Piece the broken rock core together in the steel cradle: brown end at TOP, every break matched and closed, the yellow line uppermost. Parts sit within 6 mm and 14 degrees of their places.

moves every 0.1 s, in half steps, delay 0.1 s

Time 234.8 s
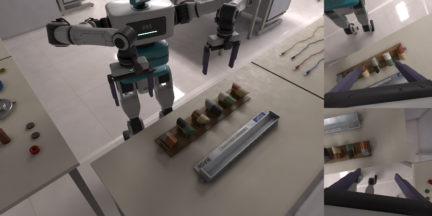C545 R470655415500600500406500465128e404599448 L563659468500600500594500535128e595604535

hold
B500500497
B500500488
B500500476
R497500500 B500500465
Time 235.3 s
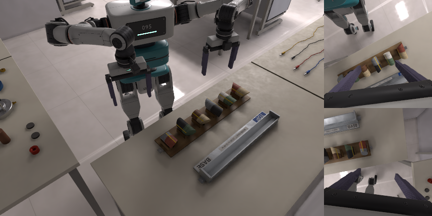C545 R465655415500600500405500468128e400599450 L560659464500600500595500531128e594604530

L499500498 B500500455
L499500498 B500500446
R498500501 L497500500 B500500438
L497500500 B500500432
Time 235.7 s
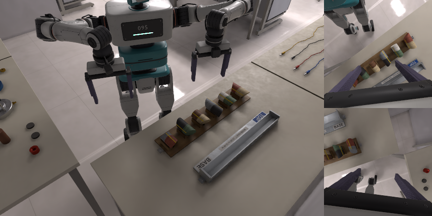C545 R443655417500600500401500484128e384599463 L544659450500600500599500516128e589604509

R497500500 B500500428
B500500425
B500500424
B500500425
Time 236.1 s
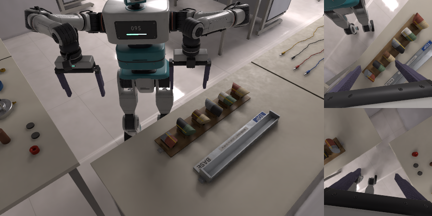C545 R412655426500600500400500507128e366599484 L519659435500600500600500492128e576604482

B500500428
B500500433
B500500440
B500500448
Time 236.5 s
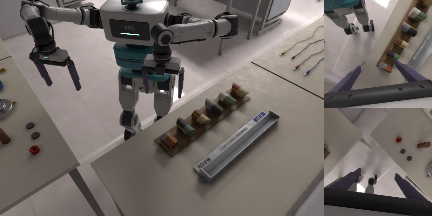C545 R390655439500600500403500526128e356600502 L496659427500600500597500474128e563604465

R502500499 B500500457
B500500467
B500500478
R503500500 L503500500 B500500489
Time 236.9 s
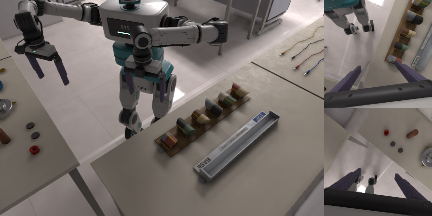C545 R377655449500600500407500537128e351600517 L481659424500600500593500462128e550604452

R503500498 L504500499 B504500497
B514500501
B528500501
B540500500
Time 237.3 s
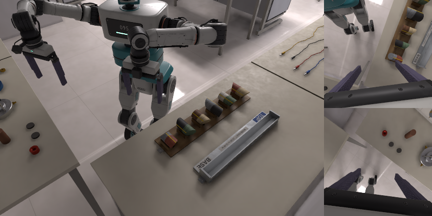C545 R375654446500600500408500538128e349599517 L479659421500600499592500461128e548604449

B549500500
B556500500
B560500500
B561500500
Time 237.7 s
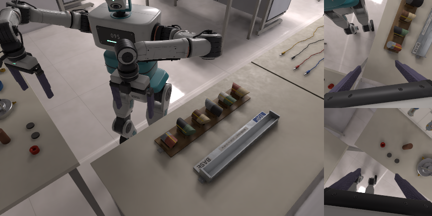C545 R364655421500600500408500538128e339599491 L468659396500600500592500461128e538604423

B559500500
B555500500
B547500500
B537500500
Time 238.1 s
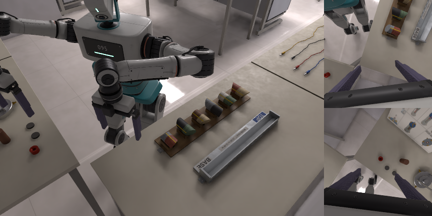C545 R355655398500600500408500538128e329599468 L459660373500600500592500461128e528604400

B526500500
B514500500
B504500503
B499500511
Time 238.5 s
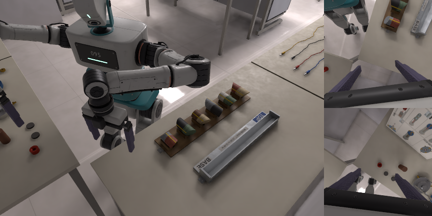C545 R352655391500600500408500538128e326599461 L456660366500600500592500461128e525604393

B499500522
R502500499 B500500534
L502502499 B501500544
R503500498 L503500500 B501500554
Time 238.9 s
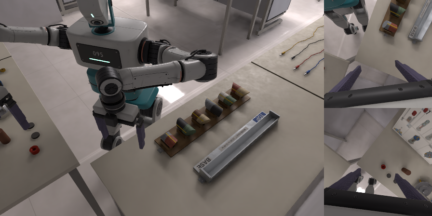C545 R361655385500600500405500531128e329599454 L466659368500600500595500469128e532604399

B500500562
B500500568
B500500572
R500500500 B500500574
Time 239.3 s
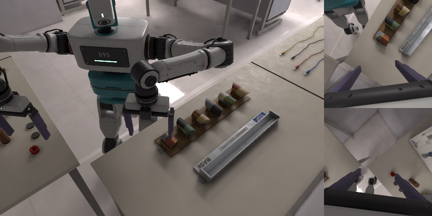C545 R384655371500600500401500511128e338599433 L491659376500600500599500488128e548604417

L501500502 B500500575
L501500502 B500500574
B500500572
B500500567
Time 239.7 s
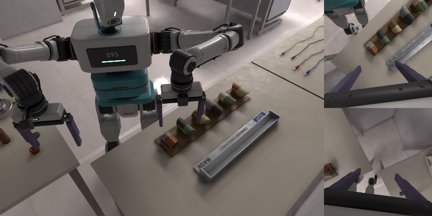C545 R414655360500600500401500488128e355599411 L517659390500600500599500512128e563604444

B500500560
B500500552
B500500542
R498500501 L499500498 B500500532
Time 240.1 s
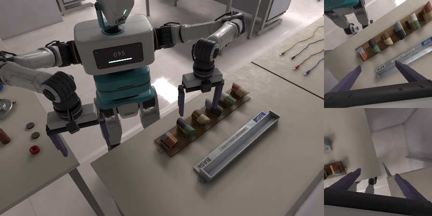C545 R438655357500600500404500470128e373599396 L534659405500600499596500529128e570604468

R497500500 B500500521
R497500500 L497500500 B500500510
R497500500 L496500498
hold
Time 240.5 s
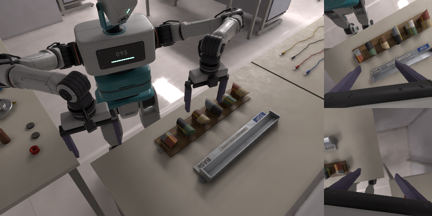C545 R445655357500600500406500465128e379599391 L538659410500600500594500534128e571604476

hold
hold
R489500495 L500502503500484503460
R474500491 L500504503498464504460
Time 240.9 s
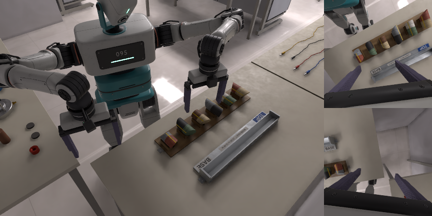C545 R445655357500600500406500465128e379599391 L538659409500600500593500536128e571604476

R454500483 L499508506496450505460
R437500476 L497512510495442506500
R430500474 L495514511493436507460
R433500474 L496516512495436506464e510502532
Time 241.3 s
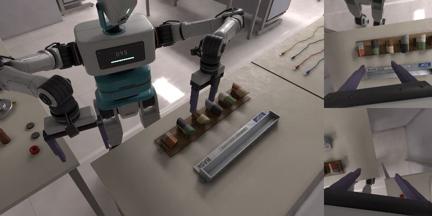C545 R433655353500600500406500465128e372601392 L538662411496600495572506570089e573606480

R450500481 L496516512493436505500
R468500489 L495516513491436504500
R484500494 L498516514491436504500
L498516514492436503500
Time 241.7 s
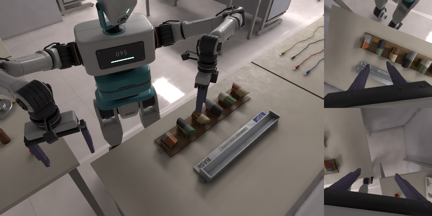C545 R423655350500600500406500465128e364603393 L537666414497599486523514596063e576608488

L496518512491436501500e502498520
L496518512490436500500
L495516513492436499500
L495516513492434499500
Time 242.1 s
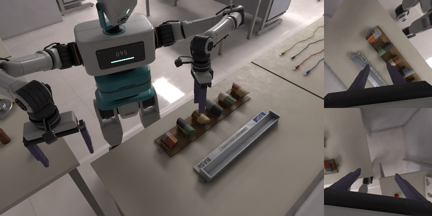C545 R423655350500600500406500465128e364603393 L536670417506598480475521594063e576607491

L496516512493434497500
L496516512492436496500e489480481
L496518512494436495500e486474473
L495518513494436495500
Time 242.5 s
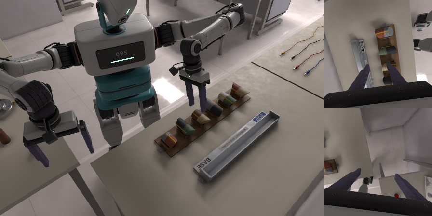C545 R424655350500600500406500465128e365603393 L535673420518596480438527574063e575605489

L495516513494436492500
L498516514496434491500
L496518512497434492500
L495518513497436492500e469478449
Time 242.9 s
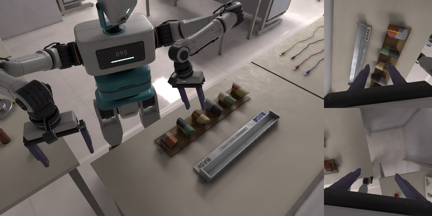C545 R423655350500600500406500465128e364603393 L534677423532594488412534534063e570600479

L495516513499436491500e468480451
L496514512499436491500e468490451
L496518512500436490500e469496453
L498518514501436492500e472500456
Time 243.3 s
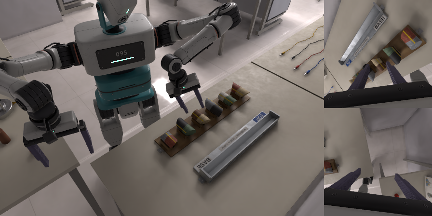C545 R423655350500600500406500465128e364603393 L533681426540591508410541483063e561596465

L496514512501438492500
L497512510504442492500
L497510507504456495500
L498506504502472496500
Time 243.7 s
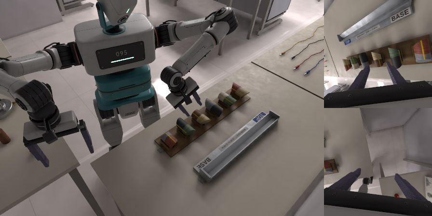C545 R423655349500600500406500465128e364603393 L532684428537589527428546448063e557597459

L500502503500486497500
hold
hold
L507510503
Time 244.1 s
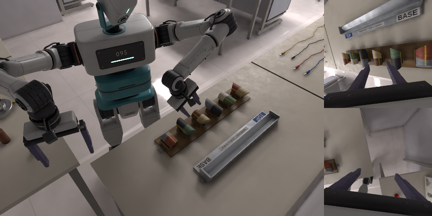C545 R423655350500600500406500465128e364603393 L532684428537588530432547444063e557598458

L513524508
L521542512500498500500
L526554516500496500500
L528556519
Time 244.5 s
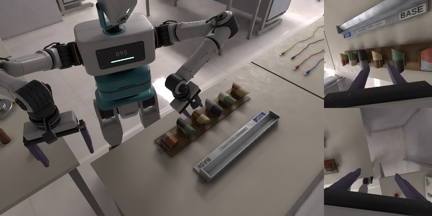C545 R423655350500600500406500465128e364603393 L536691430536588530433547443063e559600458

L525554519498498501500
L520544515e525540512
L515534511
L510524507500500500500
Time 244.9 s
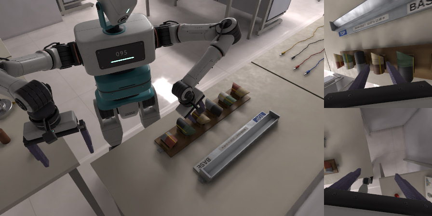C545 R423655350500600500406500465128e364603393 L541702434536588531433547442063e564608460

L505514507500500500479
L502506503
hold
hold
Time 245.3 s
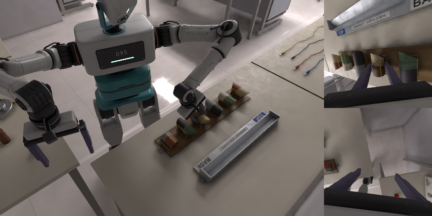C545 R423655350500600500406500465128e364603393 L542705435535589530433547442047e566610461

hold
L501500502493500510500
L501500502484500519500e541514564
L503500500475498527500e558536599
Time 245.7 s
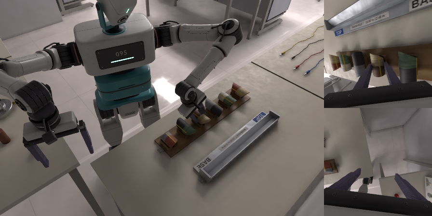C545 R423655349500600500406500465128e364603393 L542705435531591527431541441046e567610464

L504500502471498535500
L504502502468500537500
L502502503468500537500
L502502503469500536500
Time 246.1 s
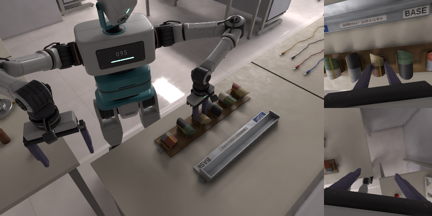C545 R423655350500600500406500465128e364603393 L543704435501600501424502435046e580621497

L504502502471500535500
L503504500475498530500
L503504500481498521511
L501504502491498511500
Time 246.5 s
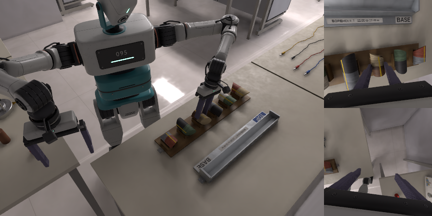C545 R423655350500600500406500465128e364603393 L543704436480596482427473437046e580629517

L500504500
hold
L500500500502500499500
L500502500507500493500
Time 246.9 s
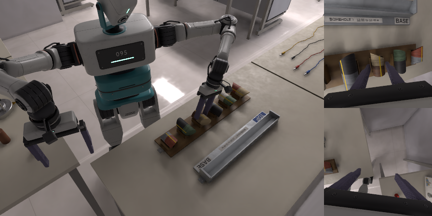C545 R423655349500600500406500465128e364603393 L543705436477595480428469437057e579631521

L500506497515500482500
L499510496522500475500
L499512496525500473500e507456402
L500508497518500477500
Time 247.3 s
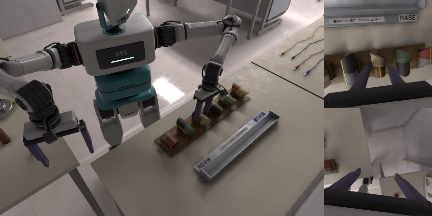C545 R423655350500600500406500465128e364603393 L543707435493600495425491435057e581624504

L502502499511500485460
L500502503505500494460
L498502504502500499460
L499502506501500502460
